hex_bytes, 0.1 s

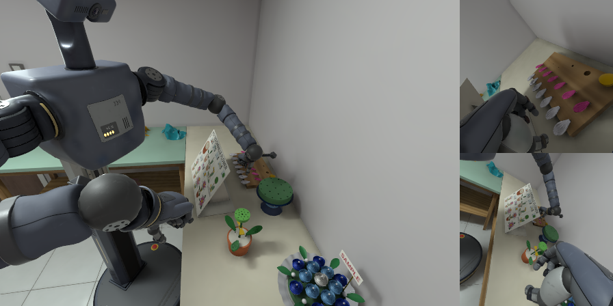R -119 398 297, 0 100 0, 38 0 92, 17, tips 15 24 124, 16 69 125, 6 43 74, -10 40 66, -21 39 60. L 121 668 897, -8 99 7, 11 8 -99, 21, tips 15 -21 125, 15 -72 125, 6 -43 74, -10 -40 66, -22 -40 59. Base. Camera 802, 2 53 85, 100 -5 0

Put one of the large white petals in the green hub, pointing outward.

800800800800800800D218008008008008008008008008008008008008008008008217E58BD7CE7ED7AAC67800800800800800800800800800800800800800800800800800800
